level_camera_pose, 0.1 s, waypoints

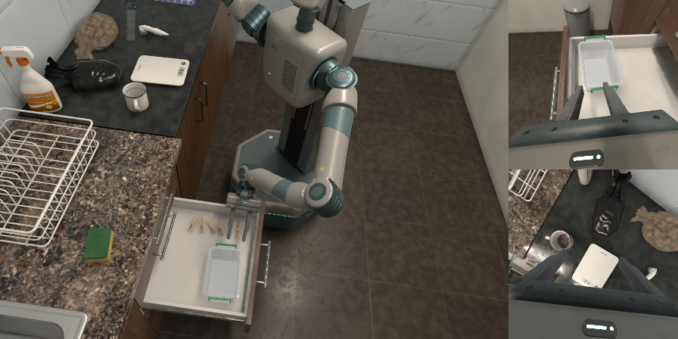R -399 768 1182, -20 98 -7, -31 0 95, 128. L 27 1281 613, -14 75 -65, -99 -12 9, 48. Camera 1424, 6 80 59, 100 -7 0
R400692545480598493469500595128 L507820403486575435401488509048

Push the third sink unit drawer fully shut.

L519816400478577440403477506008
